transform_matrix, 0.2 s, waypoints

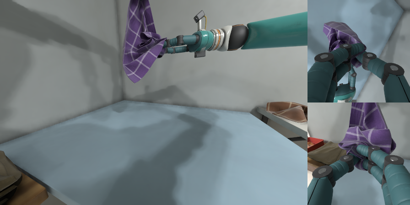R 548 -73 276, -1 99 -11, 100 1 0, 0, tips 0 -6 146, 12 5 148, -12 5 148. L 548 4 408, 37 16 -91, 93 0 38, 0, tips 0 3 145, 12 0 145, -12 -3 148. Base. Head -5 15. Camera 195 -8 185, 96 -9 -26, -9 -100 0
right matrix: -0.001 1.000 -0.008 0.548 0.113 0.008 0.994 -0.073 0.994 0.000 -0.113 0.276; gripper: 0.000; thumb: 0.000 -0.006 0.146; index: 0.012 0.005 0.148; middle: -0.012 0.005 0.148
left matrix: -0.056 0.926 0.374 0.548 0.987 -0.005 0.160 0.004 0.150 0.379 -0.913 0.408; gripper: 0.000; thumb: 0.000 0.003 0.145; index: 0.012 0.000 0.145; middle: -0.012 -0.003 0.148
base: 0.000 0.000 0.000
head: -0.088 0.260

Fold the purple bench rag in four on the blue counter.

right matrix: -0.001 1.000 -0.008 0.548 0.111 0.008 0.994 -0.073 0.994 0.000 -0.111 0.275; thumb: 0.000 0.025 0.126; index: 0.012 -0.021 0.133; middle: -0.012 -0.021 0.132
left matrix: -0.060 0.926 0.374 0.548 0.987 -0.002 0.162 0.005 0.151 0.379 -0.913 0.408; thumb: 0.000 -0.025 0.126; index: 0.012 0.019 0.133; middle: -0.012 0.022 0.133
base: 0.000 0.000 0.001
head: -0.090 0.260
